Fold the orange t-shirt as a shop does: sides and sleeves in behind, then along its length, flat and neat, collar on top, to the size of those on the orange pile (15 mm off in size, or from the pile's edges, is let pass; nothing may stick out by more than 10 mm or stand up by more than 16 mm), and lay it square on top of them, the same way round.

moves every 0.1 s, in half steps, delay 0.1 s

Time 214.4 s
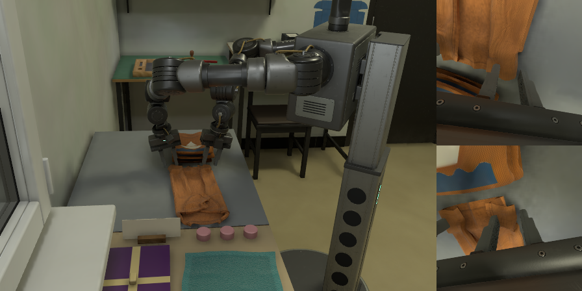C526 R496692595478598498596522519034e530598647 L461692589520598502404520482031e466591539

R498516500500500498500 L502518500
R498516500500500498500 L502516500
R498512500 L500512502502500502500
R500508500e502514498 L500508500
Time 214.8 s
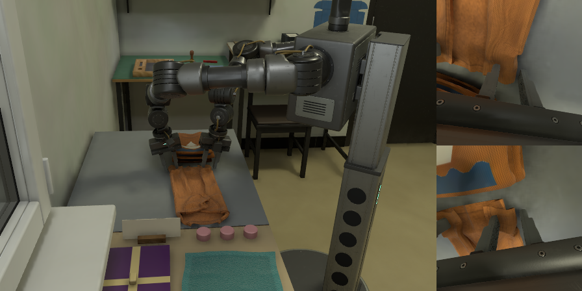C526 R495696594479598498596520519034e530600646 L461695589519598502404519481031e466594539

R500504500e503514505 L502504500500500502500
R500502500
hold
hold
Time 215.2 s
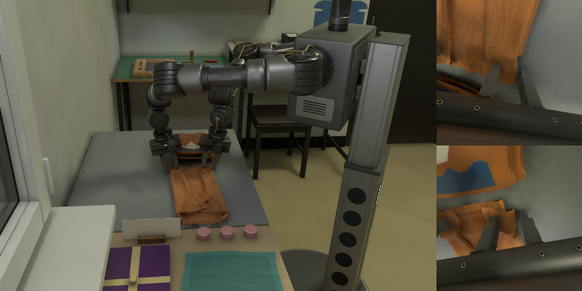C526 R495696594479598498596521519034e531602646 L461696589518598502404518481031e466594539

hold
R500502500 L500502500
L500504500
R500504500 L502506500
R500504500
R500504500 L502504500
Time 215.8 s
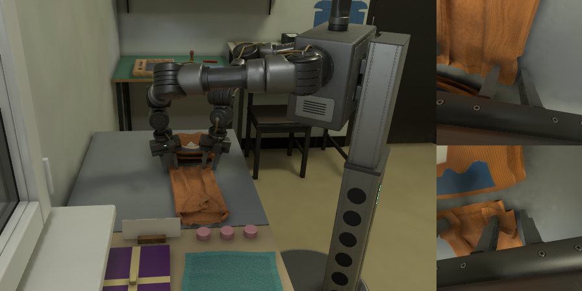C526 R495697594479598498596521519034e531603646 L461697589518598502404518481031e466595539

R498504500 L500504500
L500506500
R498504500500500500493 L500506500500500500494
R496504499 L504506501
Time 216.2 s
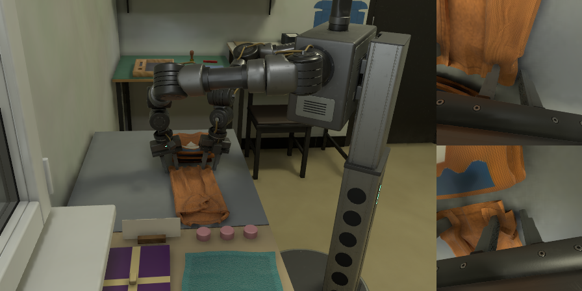C526 R495697594480598498596520519034e531603646 L461697589518598502403518481031e466595539

R492504499500500500486 L506504501500500498489
R490504498 L508504501
R488502498500500500490 L508502501500500500490
R490500498500500500490 L510502502500500500490
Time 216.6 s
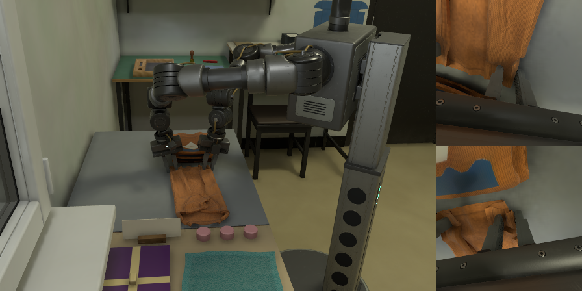C526 R494697594480598498596520519013e531603645 L462698589518598502404518481013e466595539

R492500499500500500495 L506502501500500500494
R492502499500500500495 L508502501500500500495
R492502499 L508502501500500500495
R492502499
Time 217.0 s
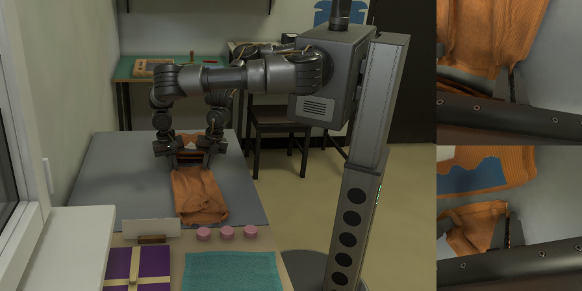C526 R492697594480598498596520519004e531603643 L464697590518598502403518481005e466595539

hold
hold
L500504500500500500490
hold
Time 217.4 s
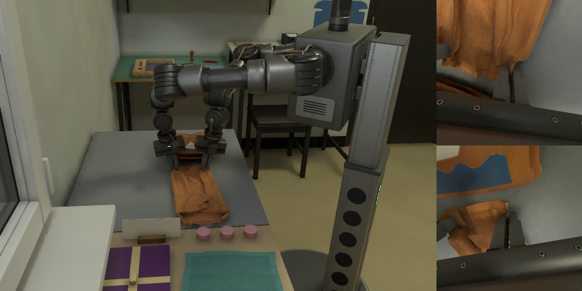C526 R492697594480598498596520519004e531603643 L464697590518598502403518481005e466595539

hold
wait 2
R500494500 L500496500
R500486500 L500486500
R500474502 L500474500
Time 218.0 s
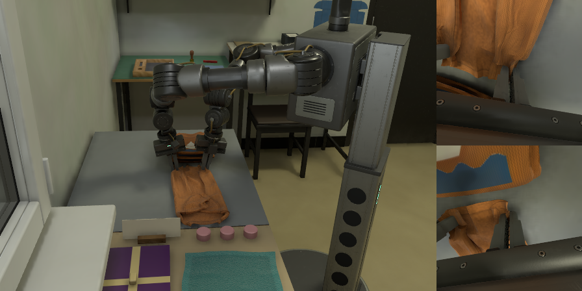C526 R492697594480598498596520519004e531603643 L465697590518598502403518481005e466595539

R502466502 L502466502
R502458502500502502500 L501458504498502498500
R502454502 L501454504
R503454507498502500500 L503452509500502500500
